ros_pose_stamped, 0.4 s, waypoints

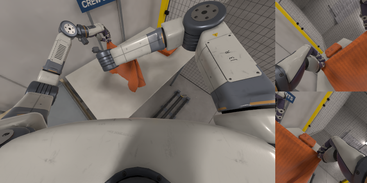R 553 33 1241, 42 -25 -87, 75 -45 49, 0, tips 15 40 125, 21 51 126, 5 51 125, -13 47 122, -28 49 109. L 695 193 1241, 33 -36 -87, -58 65 -49, 0, tips 15 -39 124, 22 -51 126, 8 -50 126, -13 -47 121, -28 -49 110. Base. Head 0 63. Camera 113 0 1627, 45 0 -89, 0 -100 0
right_pose: {position: {x: 0.5532, y: 0.0333, z: 1.2408}, orientation: {x: 0.844, y: 0.475, z: 0.124, w: 0.218}}
right_gripper: {position: 0.0000}
right_thumb: {thumb_x: 0.0145, thumb_y: 0.0401, thumb_z: 0.1245}
right_index: {index_x: 0.0214, index_y: 0.0511, index_z: 0.1259}
right_middle: {middle_x: 0.0049, middle_y: 0.0510, middle_z: 0.1252}
right_ring: {ring_x: -0.0130, ring_y: 0.0470, ring_z: 0.1219}
right_little: {little_x: -0.0276, little_y: 0.0490, little_z: 0.1091}
left_pose: {position: {x: 0.6948, y: 0.1928, z: 1.2409}, orientation: {x: -0.344, y: 0.905, z: -0.235, w: 0.093}}
left_gripper: {position: 0.0000}
left_thumb: {thumb_x: 0.0154, thumb_y: -0.0386, thumb_z: 0.1237}
left_index: {index_x: 0.0217, index_y: -0.0507, index_z: 0.1258}
left_middle: {middle_x: 0.0083, middle_y: -0.0504, middle_z: 0.1260}
left_ring: {ring_x: -0.0125, ring_y: -0.0467, ring_z: 0.1215}
left_little: {little_x: -0.0279, little_y: -0.0492, little_z: 0.1095}
base: {forward: 0.0000, left: 0.0000, turn_left: 0.000}
head: {pan: 0.001, tilt: 1.101}

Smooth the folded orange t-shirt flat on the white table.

right_pose: {position: {x: 0.5663, y: 0.0108, z: 1.2436}, orientation: {x: 0.818, y: 0.514, z: 0.136, w: 0.217}}
right_thumb: {thumb_x: 0.0202, thumb_y: 0.0751, thumb_z: 0.1052}
right_index: {index_x: 0.0188, index_y: 0.0298, index_z: 0.1155}
right_middle: {middle_x: 0.0050, middle_y: 0.0410, middle_z: 0.1196}
right_ring: {ring_x: -0.0130, ring_y: 0.0469, ring_z: 0.1219}
right_little: {little_x: -0.0275, little_y: 0.0496, little_z: 0.1090}
left_pose: {position: {x: 0.6928, y: 0.1826, z: 1.2424}, orientation: {x: -0.383, y: 0.888, z: -0.234, w: 0.103}}
left_thumb: {thumb_x: 0.0191, thumb_y: -0.0712, thumb_z: 0.1074}
left_index: {index_x: 0.0186, index_y: -0.0289, index_z: 0.1149}
left_middle: {middle_x: 0.0053, middle_y: -0.0388, middle_z: 0.1195}
left_ring: {ring_x: -0.0125, ring_y: -0.0466, ring_z: 0.1215}
base: {forward: 0.0001, left: -0.0001, turn_left: 0.001}
head: {pan: 0.000, tilt: 1.098}
